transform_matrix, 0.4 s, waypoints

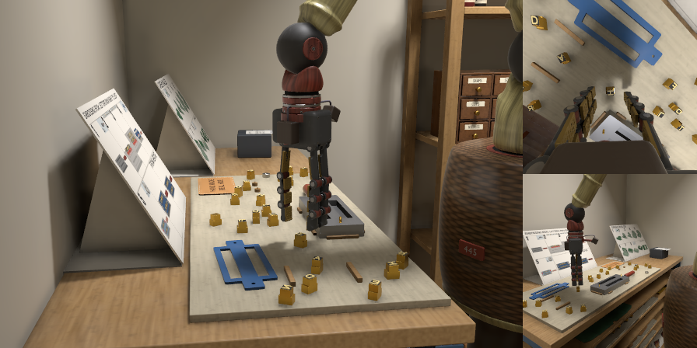R 564 -65 913, 0 0 -100, 31 -95 0, 53. Base. Camera 1088 714 1197, -48 -85 -22, -87 50 -1
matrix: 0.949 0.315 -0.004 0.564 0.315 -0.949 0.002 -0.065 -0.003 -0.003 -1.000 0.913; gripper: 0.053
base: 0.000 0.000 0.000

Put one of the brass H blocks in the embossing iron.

matrix: 0.949 0.314 -0.005 0.565 0.314 -0.949 0.002 -0.065 -0.005 -0.003 -1.000 0.913; gripper: 0.026
